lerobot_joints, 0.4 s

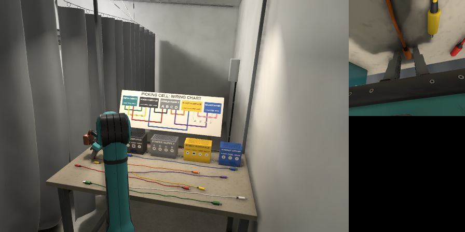R joints -20 2 113 32 53 -76, 632 306 20, 10 49 -87, -98 20 0, 26. Base. Camera -642 -194 721, 95 -1 -31, 0 -100 3
{"j1.pos": -19.7, "j2.pos": 2.1, "j3.pos": 113.4, "j4.pos": 32.5, "j5.pos": 52.6, "j6.pos": -76.4, "grip.pos": 23, "forward.pos": 0.0, "left.pos": 0.0, "turn_left.pos": 0.0}

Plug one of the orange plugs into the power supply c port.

{"j1.pos": -19.9, "j2.pos": 2.3, "j3.pos": 113.6, "j4.pos": 32.6, "j5.pos": 52.3, "j6.pos": -76.4, "grip.pos": 0, "forward.pos": 0.0, "left.pos": 0.0, "turn_left.pos": 0.0}
